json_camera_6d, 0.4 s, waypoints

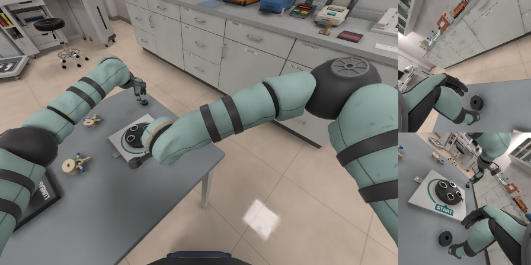R -97 54 484, 0 62 79, -26 -76 60, 46, tips 13 8 105, 17 67 105, 4 68 105. L -250 -157 666, 0 62 78, 1 78 -62, 46, tips 13 -10 105, 18 -68 105, 3 -69 105. Base. Head 0 36. Camera 477, 0 -62 -79
{"right": {"position": [-0.097, 0.054, 0.484], "rotation": [-0.965, 0.208, -0.159, -0.261, -0.757, 0.599], "gripper": 0.046, "thumb": [0.013, 0.008, 0.105], "index": [0.017, 0.067, 0.105], "middle": [0.004, 0.068, 0.105]}, "left": {"position": [-0.250, -0.157, 0.666], "rotation": [1.000, -0.002, 0.006, 0.005, 0.785, -0.620], "gripper": 0.046, "thumb": [0.013, -0.010, 0.105], "index": [0.018, -0.068, 0.105], "middle": [0.003, -0.069, 0.105]}, "base": [0.000, 0.000, 0.000], "head": [0.000, 0.628]}

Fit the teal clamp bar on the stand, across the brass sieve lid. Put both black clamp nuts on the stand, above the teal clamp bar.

{"right": {"position": [-0.099, 0.062, 0.493], "rotation": [-0.966, 0.195, -0.167, -0.257, -0.760, 0.597], "gripper": 0.046, "thumb": [0.013, 0.009, 0.105], "index": [0.017, 0.069, 0.105], "middle": [0.003, 0.069, 0.105]}, "left": {"position": [-0.250, -0.157, 0.666], "rotation": [1.000, -0.005, -0.002, 0.003, 0.785, -0.620], "gripper": 0.045, "thumb": [0.013, -0.010, 0.105], "index": [0.018, -0.068, 0.105], "middle": [0.003, -0.068, 0.106]}, "base": [0.000, -0.001, -0.001], "head": [0.001, 0.628]}
